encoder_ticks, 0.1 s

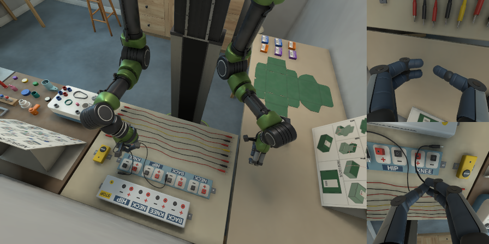R joints -6 -1 103 35 -103 92, 449 -136 133, 3 -9 -100, 20 -98 10, 0, tips 0 -6 146, 12 3 147, -12 2 147. L joints 37 -14 109 -14 -111 -41, 313 395 82, 31 0 -95, -95 1 -31, 18, tips 0 18 130, 12 -16 130, -12 -17 131. Torso joints 760. Base. Camera 664 124 810, -52 -10 -85, -28 96 6
1984,2041,3219,2448,878,3092,0,0,-6,146,12,3,147,-12,2,147,2471,1884,3283,1887,785,1585,18,0,18,130,12,-16,130,-12,-17,131,760,0,0,2048

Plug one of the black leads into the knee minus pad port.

1897,2064,3260,2336,843,3131,0,0,8,139,12,-9,142,-12,-9,142,2471,1884,3283,1887,785,1584,18,0,18,130,12,-17,130,-12,-17,131,760,0,0,2048
